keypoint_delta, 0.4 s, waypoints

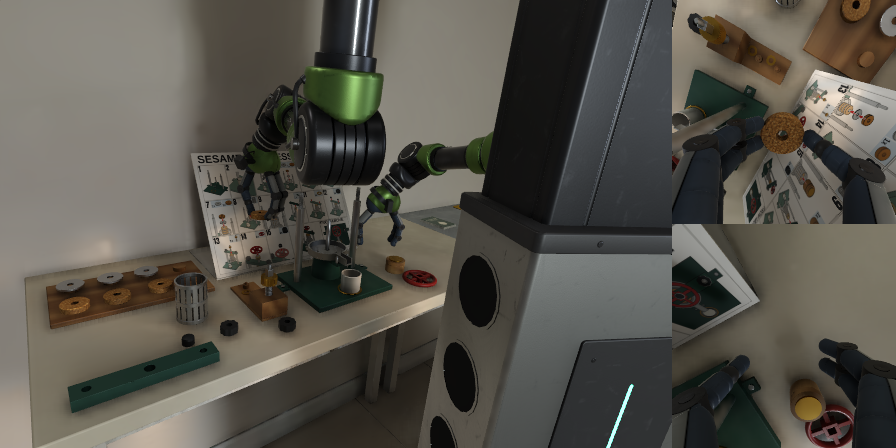R 139 365 999, -4 99 13, 96 0 26, 76, tips 0 -47 146, 12 46 147, -12 46 147. L -150 262 852, 2 100 -6, -87 5 50, 41, tips 0 29 146, 12 -29 147, -12 -29 146. Base. Camera 1242, 2 31 95, 100 -8 0

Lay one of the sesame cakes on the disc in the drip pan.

R500500500496500498505500501t500500500i500501500m500501500 L603473513508498500482502515t500495499i500505499m500504499 B500500500
